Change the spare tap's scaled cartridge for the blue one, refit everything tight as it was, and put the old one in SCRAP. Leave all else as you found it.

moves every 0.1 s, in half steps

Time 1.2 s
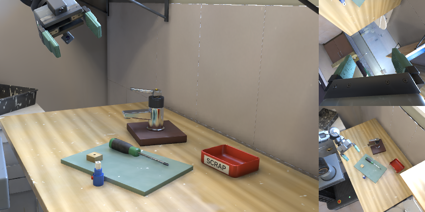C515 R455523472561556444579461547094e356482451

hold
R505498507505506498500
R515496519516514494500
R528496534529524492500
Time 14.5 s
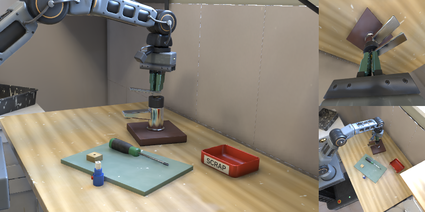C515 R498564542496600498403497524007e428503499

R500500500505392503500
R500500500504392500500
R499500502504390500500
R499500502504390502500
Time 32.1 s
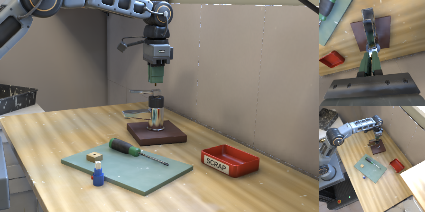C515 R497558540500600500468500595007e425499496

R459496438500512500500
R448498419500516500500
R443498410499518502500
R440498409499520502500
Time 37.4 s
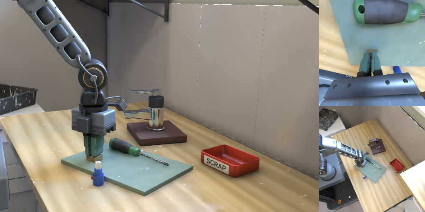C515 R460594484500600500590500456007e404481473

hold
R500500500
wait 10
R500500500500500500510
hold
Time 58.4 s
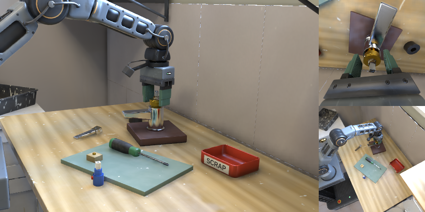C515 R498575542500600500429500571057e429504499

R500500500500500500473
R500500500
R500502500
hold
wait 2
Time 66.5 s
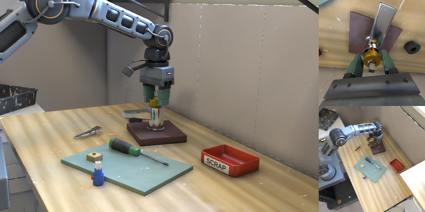C515 R498575542500600500430500571049e428503499

hold
hold
hold
hold
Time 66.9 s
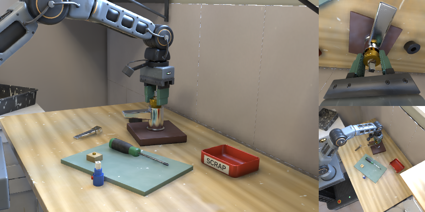C515 R498575542500600500430500571039e428504499

hold
R501500498500492500492
R501500498500452500500
R500500500500412500500
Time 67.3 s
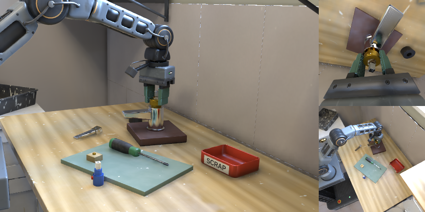C515 R498575542500600500414500551039e428504499

R500500500500396500500
R501500498500392500500
R501500498500392500500
R501500498500392500500
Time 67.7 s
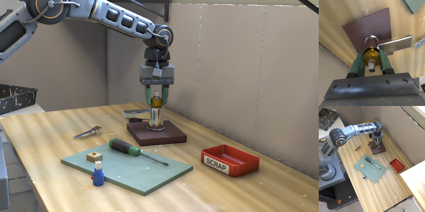C515 R498575542500600500404500472039e428504499

R501500498500390500500
R501500498500390500500
R501500498500392500500
R501500498500392500500
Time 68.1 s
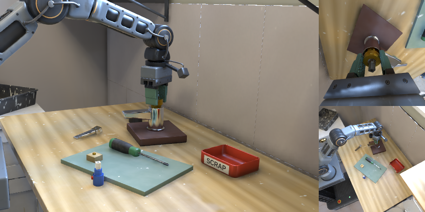C515 R498575542500600500456500410039e428503499

R501500498500390500500
R501500498500390500500
R501500498500392500500
R502500501500392500500
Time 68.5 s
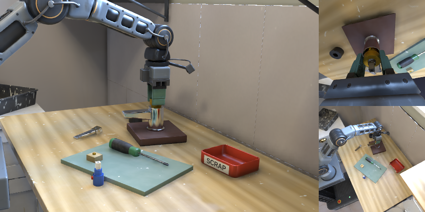C515 R498575542500600500537500407039e428503499

R502500501500390500500
R502500501500390500500
R502500501500392500500
R500500500501392498500
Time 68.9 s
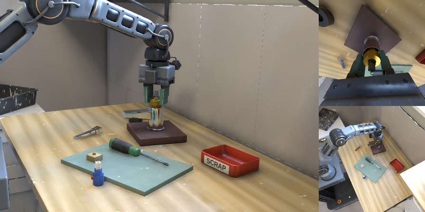C515 R498575542500600500594500465039e429504499

R500500500501392498500
R500500500500390500500
R500500500500390500500
R500500500500392500500
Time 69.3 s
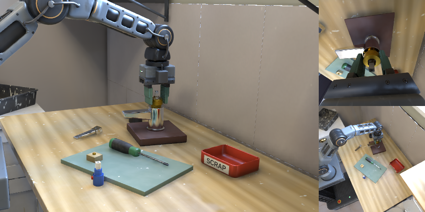C515 R498575542500600500589500546039e428504499

R500500500500392500500
R500500500500390500500
R500500500500390500500
R500500500500392500500
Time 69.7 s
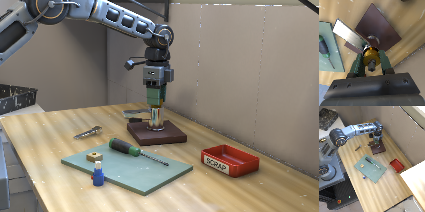C515 R498575542500600500525500597039e428504499

R500500500500392500500
R500500500500398500510
R500500500500438500500
R500500500500478500500
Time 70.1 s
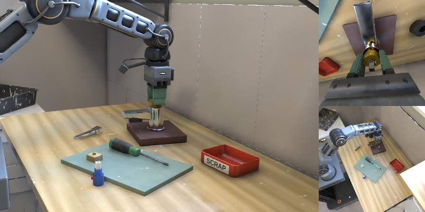C515 R498574542500600500468500595039e428504499

hold
hold
hold
hold
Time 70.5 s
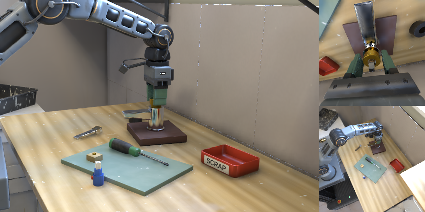C515 R498575542500600500466500594049e428504499

hold
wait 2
R500500500500546500500
R500500500500594500500
R500500500500608500500
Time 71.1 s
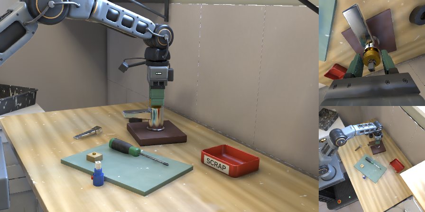C515 R498575542500600500501500600049e428504499

R500500500500608500500
R500500500500608500500
R500500500500608500500
R498500499500608500500
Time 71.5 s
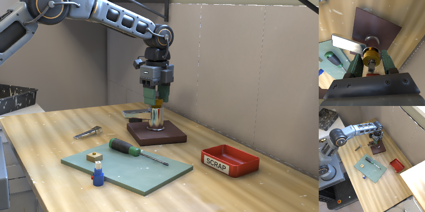C515 R498575542500600500574500567049e429504499

R498500499500610500500
R500500500500610500500
R502500501500608500500
R501500498500608500500
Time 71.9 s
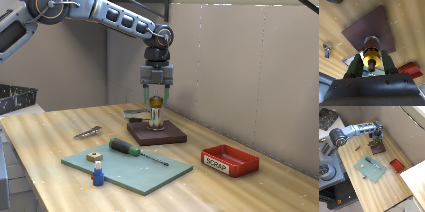C515 R498575542500600500600500500049e428504499

R501500498500608500500
R500500500500608500500
R500500500500610500500
R500500500500610500500
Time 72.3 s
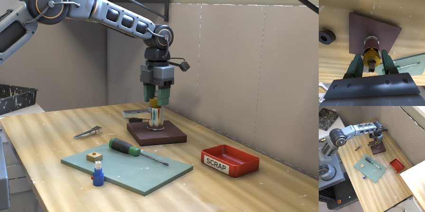C515 R498575542500600500559500419049e428504499

R500500500500608500500
R500500500500608500500
R500500500500608500500
R500500500500608500500
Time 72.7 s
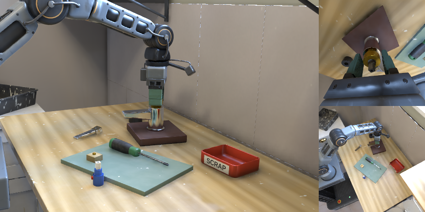C515 R498575542500600500490500400049e428504499

R500500500500610500500
R500498500500610500500
R500498500500608500500
R500500500500608500500
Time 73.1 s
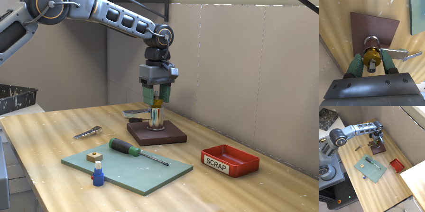C515 R498574542500600500414500449049e429504499

R500500500500608500500
R500500500501608498500
R500500500501608498500
R500500500500608500500
